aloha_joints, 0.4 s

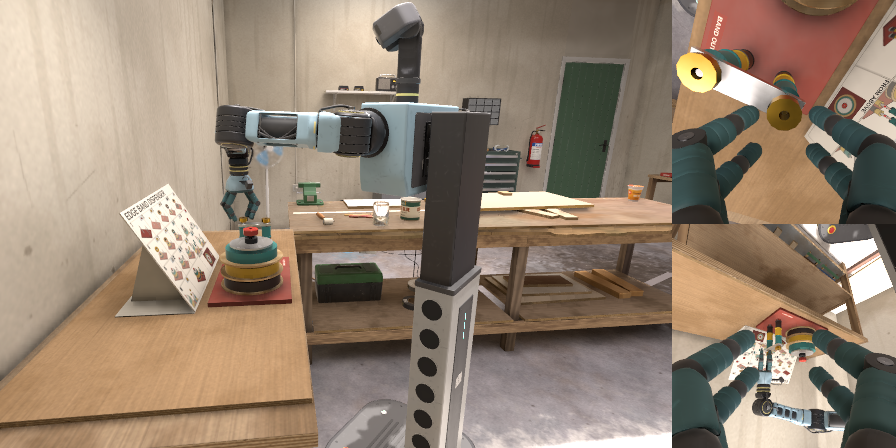R joints 67 97 -61 107 -45 83 17, 389 -334 1167, 7 67 -74, -99 11 0, 46, tips 19 -31 131, 19 31 131, -19 30 131, -19 -31 131. L joints 94 36 -106 83 -85 77 117, 536 184 1004, -1 0 -100, 32 95 0, 40, tips 19 28 131, 19 -28 131, -19 -28 131, -19 28 131. Torso joints 794. Base. Camera -480 1018 1322, 58 -77 -26, -80 -60 2
[1.645, 0.633, -1.856, 1.446, -1.480, 1.344, 2.034, 0.36, 0.019, 0.028, 0.131, 0.019, -0.028, 0.131, -0.019, -0.028, 0.131, -0.019, 0.028, 0.131, 1.174, 1.690, -1.056, 1.871, -0.792, 1.446, 0.299, 0.41, 0.019, -0.031, 0.131, 0.019, 0.031, 0.131, -0.019, 0.030, 0.131, -0.019, -0.031, 0.131, 0.794, 0.000, 0.000, 0.000]

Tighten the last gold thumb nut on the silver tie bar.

[1.660, 0.657, -1.878, 1.453, -1.470, 1.333, 2.597, 0.36, 0.018, 0.029, 0.131, 0.019, -0.028, 0.131, -0.019, -0.027, 0.131, -0.019, 0.027, 0.131, 1.173, 1.690, -1.056, 1.870, -0.792, 1.446, 0.299, 0.41, 0.019, -0.031, 0.131, 0.019, 0.031, 0.131, -0.019, 0.030, 0.130, -0.019, -0.031, 0.131, 0.794, 0.000, 0.000, 0.000]
